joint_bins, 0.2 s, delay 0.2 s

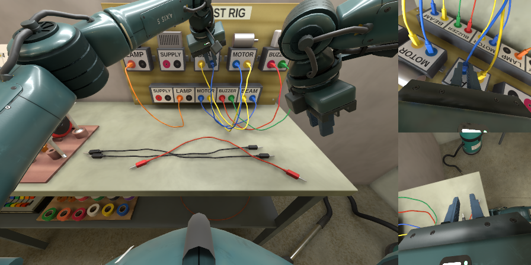R joints 145 38 -124 118 -68 109 -28, 353 -273 154, 0 -58 -82, -100 1 -1, 24. L joints 111 -2 -88 42 -90 70 -128, 666 -48 212, 56 -27 -78, 0 94 -33, 11. Torso joints 257. Base. Head 0 40. Camera 111 1 335, 77 0 -64, 0 -100 0

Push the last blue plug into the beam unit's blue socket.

128 128 128 128 128 128 128 56 128 134 123 144 120 119 140 0 128 128 128 128 128 128
